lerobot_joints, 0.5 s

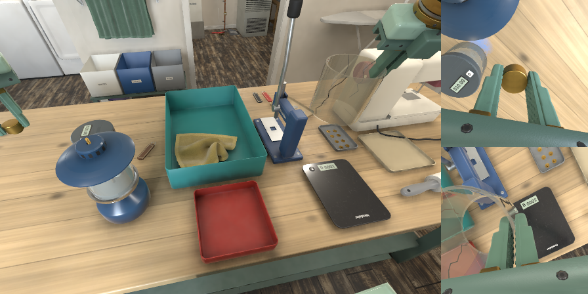R joints 116 78 -83 114 -138 125 8, 431 -427 363, 37 -14 -92, -32 -95 1, 5. L joints 119 45 -107 84 145 -114 104, 517 291 304, 0 1 -100, -49 87 1, 26. Torso joints 395. Base. Head -14 46. Camera 125 -20 553, 67 -17 -72, -25 -97 0
{"right_j1.pos": 116.3, "right_j2.pos": 78.1, "right_j3.pos": -83.2, "right_j4.pos": 113.7, "right_j5.pos": -138.2, "right_j6.pos": 125.3, "right_j7.pos": 8.0, "right_grip.pos": 4, "left_j1.pos": 119.2, "left_j2.pos": 44.7, "left_j3.pos": -106.5, "left_j4.pos": 83.9, "left_j5.pos": 144.7, "left_j6.pos": -114.4, "left_j7.pos": 104.3, "left_grip.pos": 24, "t1.pos": 394.6, "forward.pos": 0.0, "left.pos": 0.0, "turn_left.pos": 0.0, "pan.pos": -14.3, "tilt.pos": 45.9}

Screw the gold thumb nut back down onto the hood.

{"right_j1.pos": 116.3, "right_j2.pos": 78.1, "right_j3.pos": -83.1, "right_j4.pos": 113.8, "right_j5.pos": -138.0, "right_j6.pos": 125.3, "right_j7.pos": 8.1, "right_grip.pos": 0, "left_j1.pos": 127.8, "left_j2.pos": 31.9, "left_j3.pos": -117.5, "left_j4.pos": 90.9, "left_j5.pos": 148.2, "left_j6.pos": -98.8, "left_j7.pos": 157.4, "left_grip.pos": 0, "t1.pos": 394.6, "forward.pos": 0.0, "left.pos": 0.1, "turn_left.pos": 0.0, "pan.pos": -14.2, "tilt.pos": 45.9}
